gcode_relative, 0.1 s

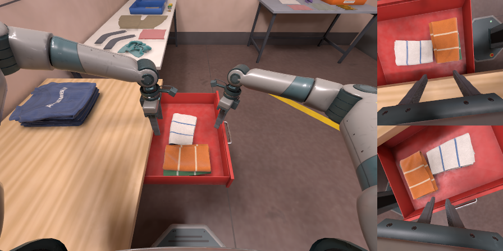R 628 -151 851, -9 16 -98, 84 -52 -16, 34. L 578 134 904, 1 0 -100, -100 1 -1, 83. Base. Head 0 50. Camera 134 -1 1432, 64 0 -77, 0 -100 0

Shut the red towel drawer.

T1 G91 G1 X2.2 Y-9.2 Z-0.5 A0.8 B0.9 C-3.1 S33.6
T2 G91 G1 X-4.6 Y6.3 Z6.9 A0.1 B0.2 C0.0 S90.0
